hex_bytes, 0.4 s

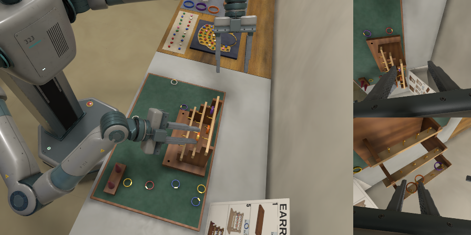R 103 640 340, 89 42 16, 19 -68 71, 30. L 232 547 556, 10 82 -56, 97 -20 -11, 82. Base. Camera 828, 6 84 53, 100 -7 0

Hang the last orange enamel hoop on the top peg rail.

77A7E58CB800800800FFF8008008008008008005C4800800800
